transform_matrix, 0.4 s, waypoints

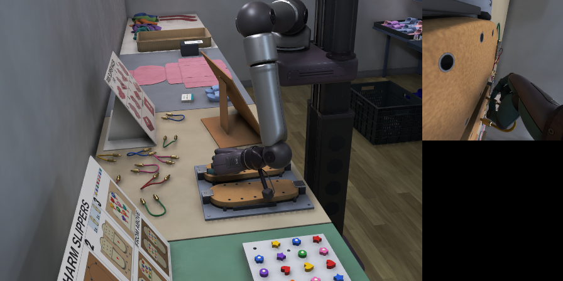R 343 271 48, 9 -86 -50, 100 9 3, 1, tips 16 33 107, 19 55 108, 7 45 62, -10 43 55, -22 42 51. Base. Camera 495 1451 689, -10 -90 -42, -99 13 -4
matrix: -0.022 0.996 0.091 0.343 0.499 0.090 -0.862 0.271 -0.866 0.027 -0.499 0.048; gripper: 0.001; thumb: 0.016 0.033 0.107; index: 0.019 0.055 0.108; middle: 0.007 0.045 0.062; ring: -0.010 0.043 0.055; little: -0.022 0.042 0.051
base: 0.000 0.000 0.000

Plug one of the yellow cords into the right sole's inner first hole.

matrix: -0.025 0.995 0.093 0.343 0.502 0.093 -0.860 0.276 -0.864 0.025 -0.502 0.046; gripper: 0.000; thumb: 0.018 0.041 0.103; index: 0.021 0.043 0.100; ring: -0.011 0.042 0.056; little: -0.021 0.041 0.051
